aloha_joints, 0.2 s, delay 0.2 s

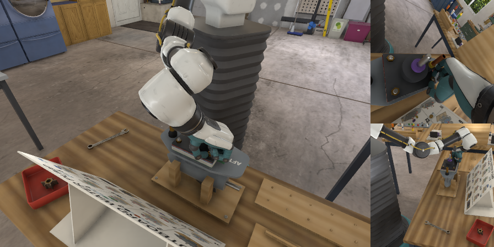R joints 41 33 57 63 -102 -86, 503 -411 190, 0 0 -100, 23 97 0, 3, tips 18 34 107, 19 62 107, 7 43 73, -10 40 64, -22 39 58. Torso joints 450. Base. Camera 781 -631 562, -70 38 -61, 47 88 1
[0.707, 0.574, 1.003, 1.092, -1.773, -1.503, 0.04, 0.018, 0.034, 0.107, 0.019, 0.062, 0.107, 0.007, 0.043, 0.073, -0.010, 0.040, 0.064, -0.022, 0.039, 0.058, 0.450, 0.000, 0.000, 0.000]

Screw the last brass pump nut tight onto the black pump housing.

[0.685, 0.581, 1.040, 1.103, -1.757, -1.457, 0.00, 0.019, 0.045, 0.101, 0.020, 0.053, 0.103, 0.007, 0.043, 0.069, -0.010, 0.040, 0.061, -0.020, 0.040, 0.056, 0.450, 0.000, 0.000, 0.000]
